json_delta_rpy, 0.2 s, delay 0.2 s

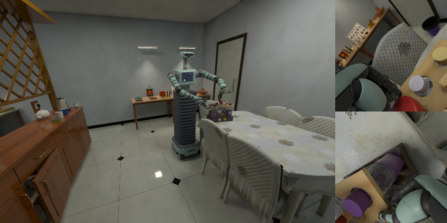R 444 150 209, 0 100 0, 0 0 -100, 2, tips 13 31 105, 17 45 106, 3 46 105. L 447 288 268, 0 -1 -100, 96 -28 1, 0, tips 14 -41 98, 20 -44 105, 5 -38 102. Base. Camera 1753 -873 675, -90 29 -31, 32 95 -4

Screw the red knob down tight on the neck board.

{"right": {"grip": 0.00}, "left": {"position": {"x": -0.5, "y": 0.1, "z": 6.3}, "thumb": {"thumb_x": -4.6, "thumb_y": 29.4, "thumb_z": 19.2}, "index": {"index_x": 4.7, "index_y": -14.9, "index_z": 9.3}, "middle": {"middle_x": 1.6, "middle_y": -16.7, "middle_z": 10.7}}}
